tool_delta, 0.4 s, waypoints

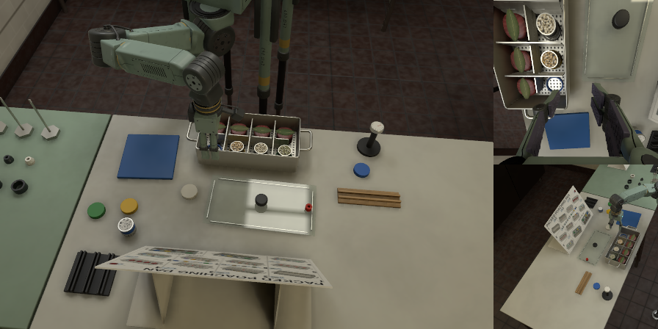R -89 805 627, 0 100 0, -11 0 -99, 54. Base. Camera 933, 0 82 57, 100 0 0

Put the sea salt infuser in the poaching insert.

R396611504499500499500 B500500500
